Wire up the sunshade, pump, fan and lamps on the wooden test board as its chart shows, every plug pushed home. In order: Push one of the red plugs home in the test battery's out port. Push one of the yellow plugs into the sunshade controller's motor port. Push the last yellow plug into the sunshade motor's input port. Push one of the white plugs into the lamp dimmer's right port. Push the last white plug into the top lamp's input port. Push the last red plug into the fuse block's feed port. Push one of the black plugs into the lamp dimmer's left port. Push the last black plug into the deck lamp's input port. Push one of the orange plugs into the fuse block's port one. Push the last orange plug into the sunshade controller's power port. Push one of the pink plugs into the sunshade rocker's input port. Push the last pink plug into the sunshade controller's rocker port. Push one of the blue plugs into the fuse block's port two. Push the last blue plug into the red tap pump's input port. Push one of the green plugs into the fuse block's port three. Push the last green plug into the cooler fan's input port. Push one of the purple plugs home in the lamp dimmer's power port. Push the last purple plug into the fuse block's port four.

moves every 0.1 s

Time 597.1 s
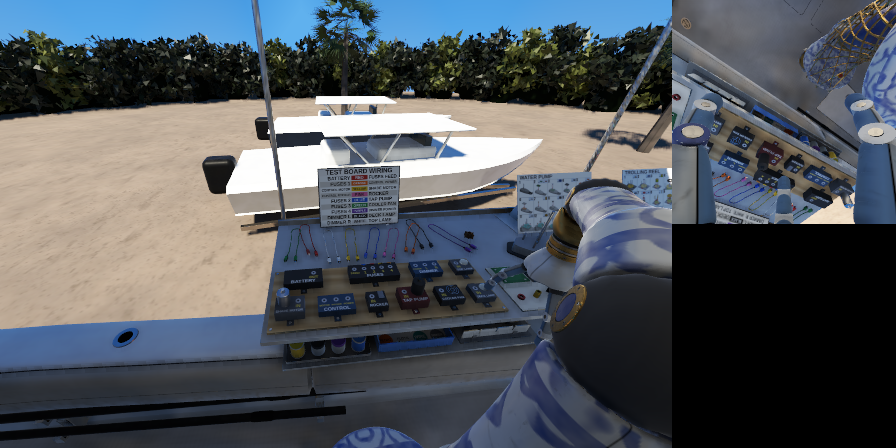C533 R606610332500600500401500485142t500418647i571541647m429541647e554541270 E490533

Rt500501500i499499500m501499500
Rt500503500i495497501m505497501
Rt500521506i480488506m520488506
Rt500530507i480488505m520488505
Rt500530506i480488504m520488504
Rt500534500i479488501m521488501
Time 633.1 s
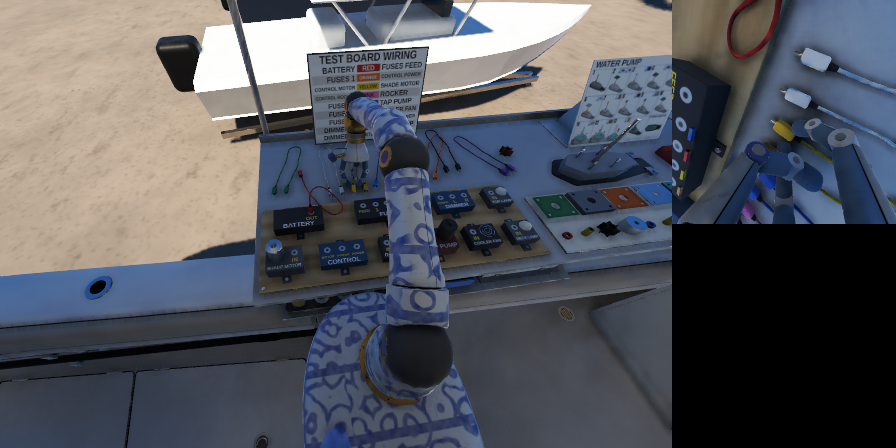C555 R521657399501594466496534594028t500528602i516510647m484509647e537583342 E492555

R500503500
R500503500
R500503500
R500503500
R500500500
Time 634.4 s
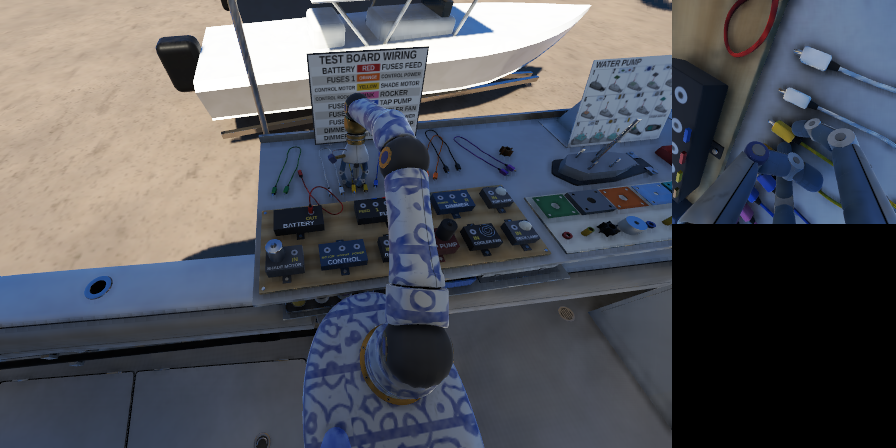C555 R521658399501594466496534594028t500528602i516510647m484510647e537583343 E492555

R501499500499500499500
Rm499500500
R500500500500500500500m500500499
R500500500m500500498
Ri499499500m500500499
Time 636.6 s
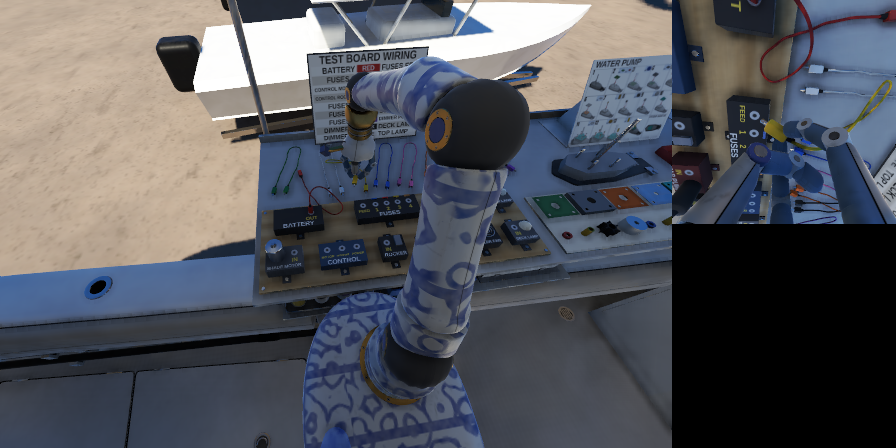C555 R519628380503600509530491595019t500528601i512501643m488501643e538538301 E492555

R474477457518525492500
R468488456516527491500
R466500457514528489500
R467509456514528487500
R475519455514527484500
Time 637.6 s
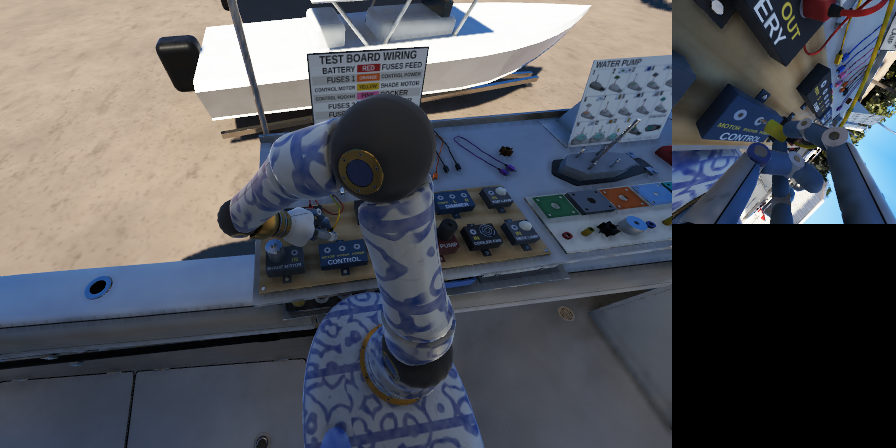C555 R500636337566568532561426529019t500528601i512501643m488501643e512539296 E492555

R502511488502505494500
R501504496
hold
hold
hold
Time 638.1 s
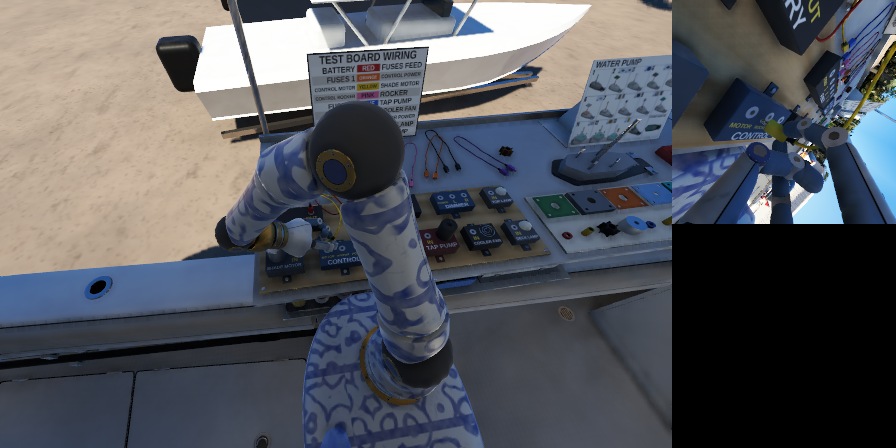C555 R500640333573562530557421524019t500529601i512501643m488501643e508542298 E492555

hold
hold
hold
R499505500
R498510499
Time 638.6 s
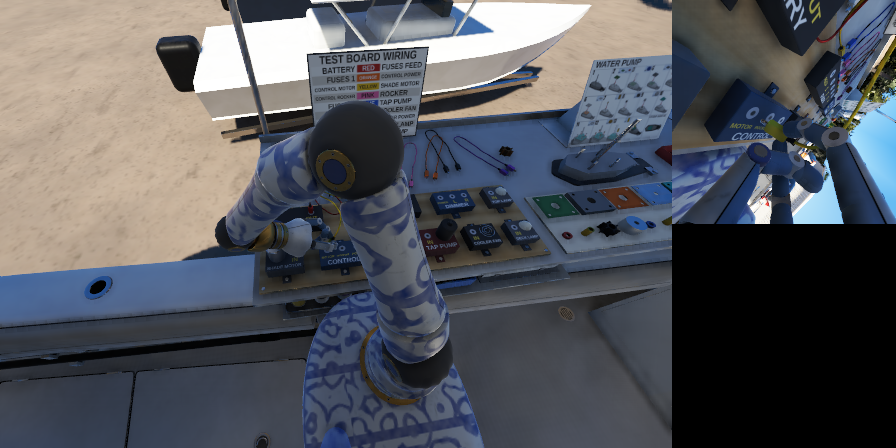C555 R500640333573562530557421524019t500528601i512501643m488501643e507542299 E492555

R498511500
R499508500
R499504499
R497501499
R494500498
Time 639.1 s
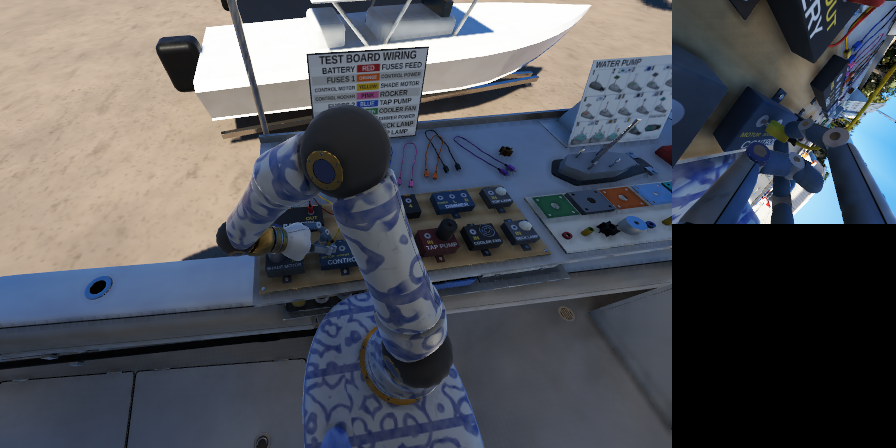C555 R499644333573562530557421524019t500529601i512503643m488503643e505544301 E492555

R492500496
R492500496498500503500
R493500497496501508500
R496500498495501513500
R499499499493500516500
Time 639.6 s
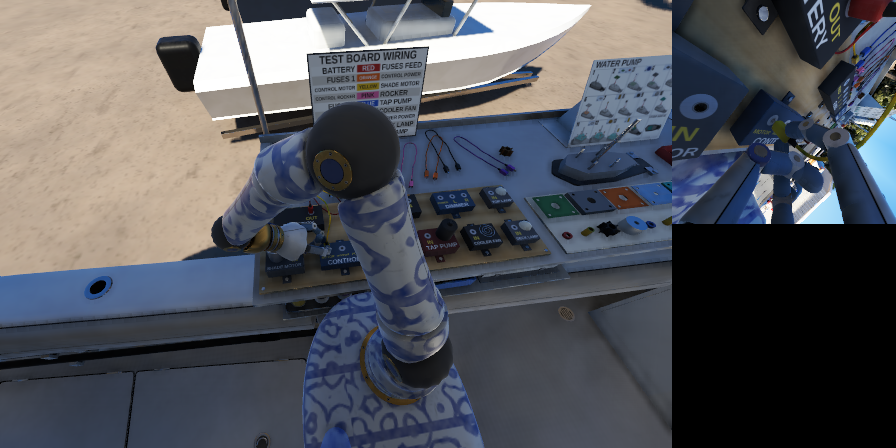C555 R495644331566570527565429526019t500528601i512503644m488503644e508542299 E492555

R501498500492499517500
R501498501493500516500
R501499501496500510500
hold
hold
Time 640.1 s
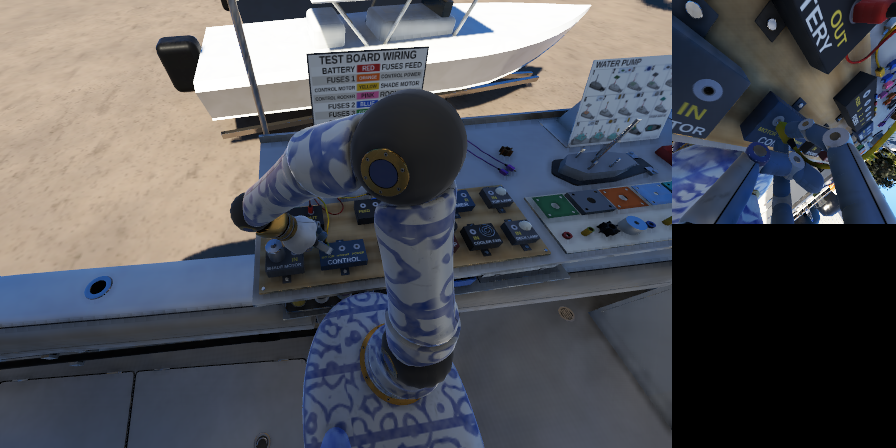C555 R495644331549585520578447533019t500529601i512503644m488503644e518536292 E492555

hold
hold
hold
hold
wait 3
R501502501
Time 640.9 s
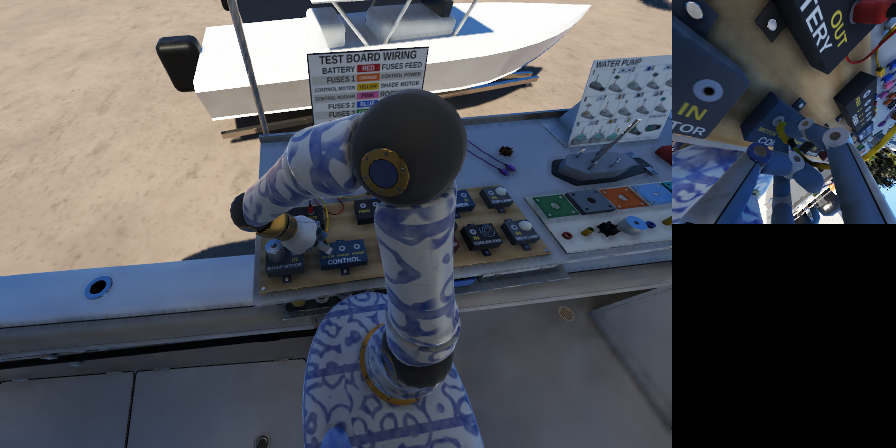C555 R495644331549585520578447532019t500528601i512502644m488503643e518536292 E492555

R502504501
R501506501
R501507501
R501507501
R501507500
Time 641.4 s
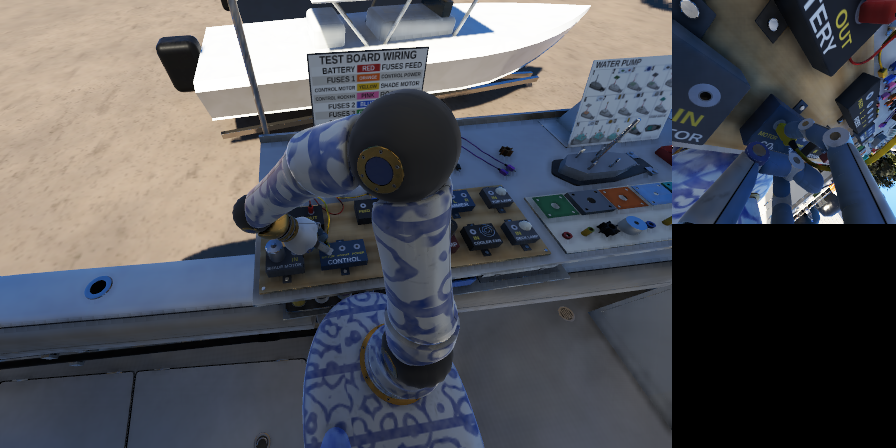C555 R496646332549585520578447532019t500528601i512502643m488502643e517537293 E492555

R501507501
R500507501
R501508501
R501509501
hold
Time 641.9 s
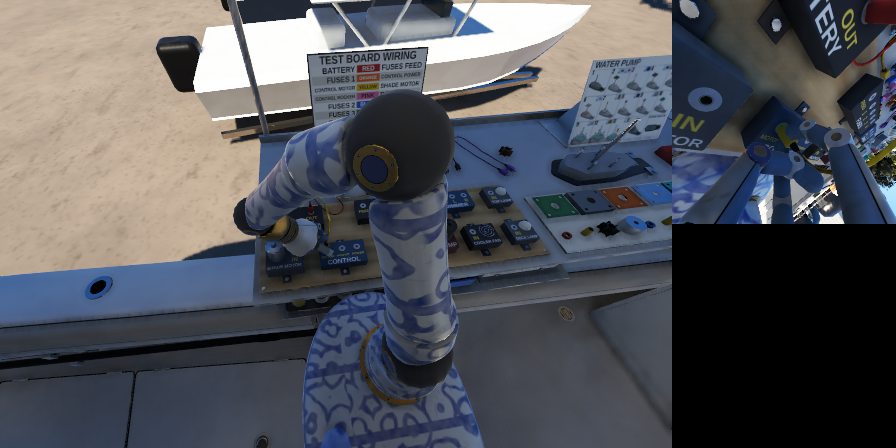C555 R496647332550584520578446532020t500528601i512504643m488504643e516537295 E492555

hold
hold
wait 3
Rt500500501i499501498m501501498
Rt500500499i508505499m492505499
hold
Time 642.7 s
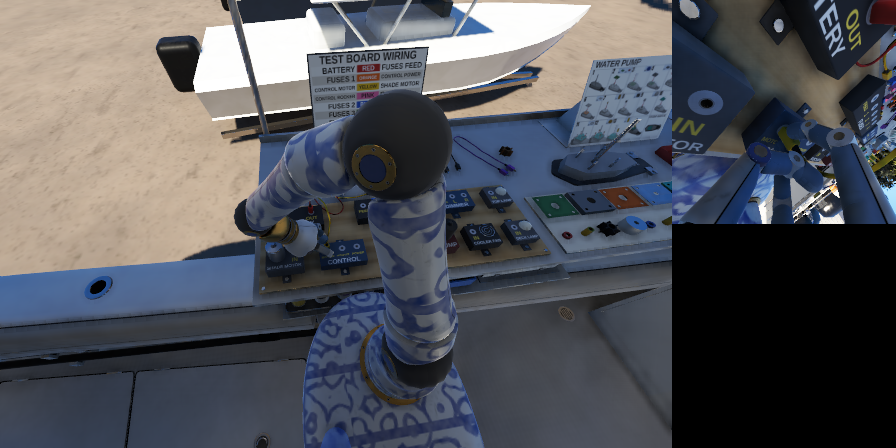C555 R496648332549585520578447533023t500528601i513506642m486505642e516537295 E492555

Ri508504498m492505498
R501500500i505503501m495504501
Rt500500501i500501504m500502504
Ri495499503m505499503
Rt500500502i495499503m506499503
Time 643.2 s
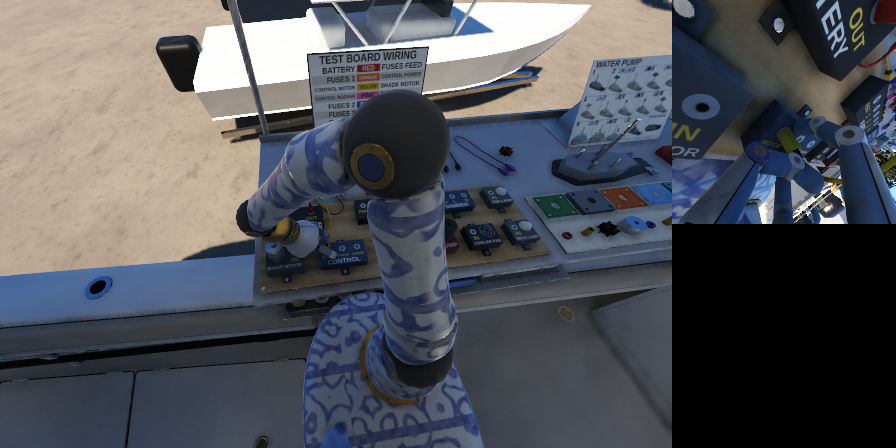C555 R496649332549585520578447533033t500529601i519510644m480510644e516538295 E492555

Ri497499502m504499502
hold
Ri500500501
hold
R500498500
R497487499
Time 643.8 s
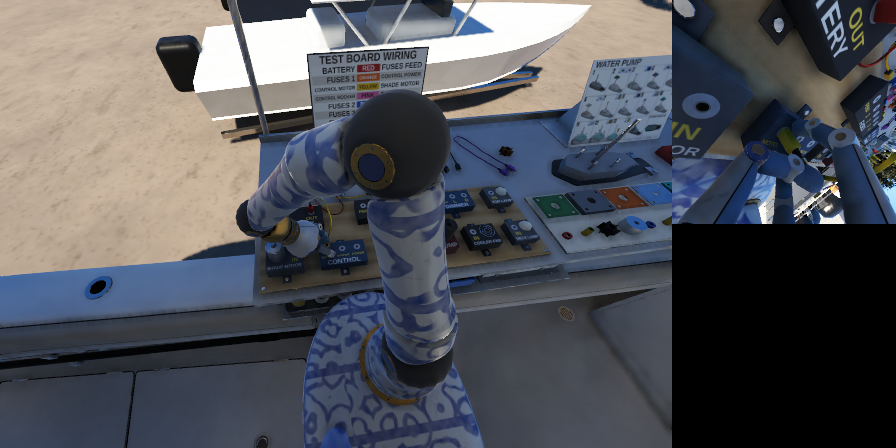C555 R496649332549585520578447533028t500529602i517509646m483509646e516538295 E492555

R494473499500498501500
R497461507499493503500
R504455518498489504500
R513463534496488507500
R520475548494487509500
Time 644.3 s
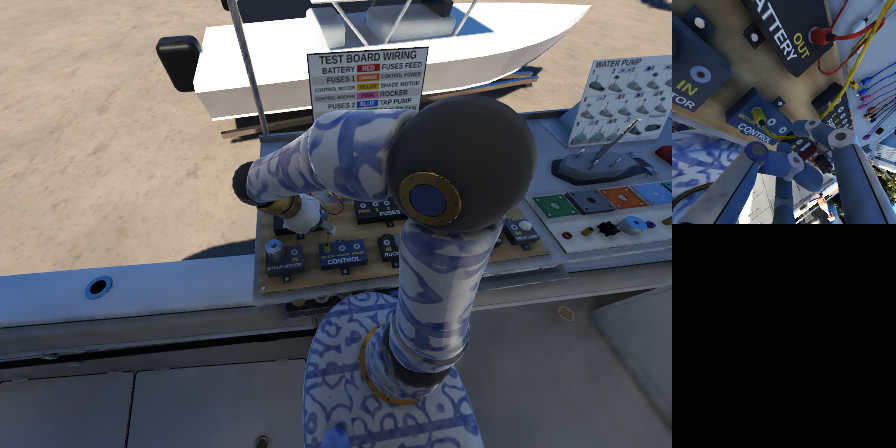C555 R496631337542588524577452543028t500529602i517509646m484509646e525532281 E492555

R523487556493488510500
R524493558493489510500
R524497559493490510500
R524498559492490510500e516512540
R525499559492490510500
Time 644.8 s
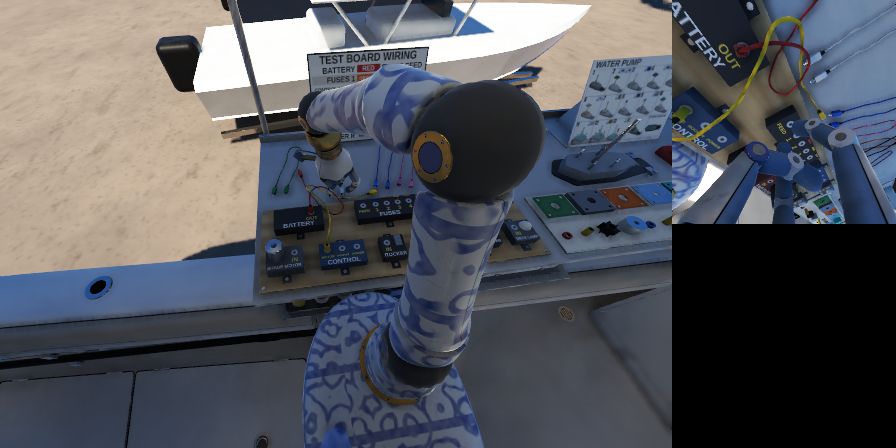C555 R509626370518597515572477565028t500528602i517509646m484509646e532535293 E492555

R525499559492490510500
R522499554492491508500
R519500548492492507500
R515501539494494506500
R511501529496496504500
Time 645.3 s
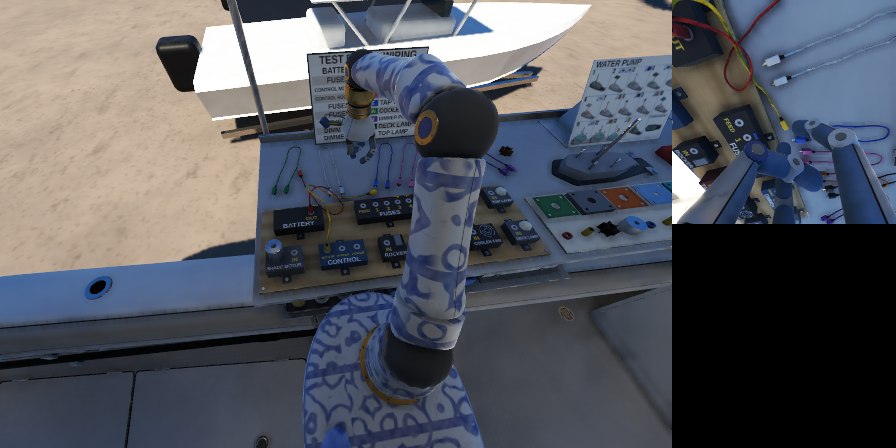C555 R521625396501600501563498578028t500529602i517509646m484509646e541549318 E492555

R506501515498497502500
hold
hold
hold
hold
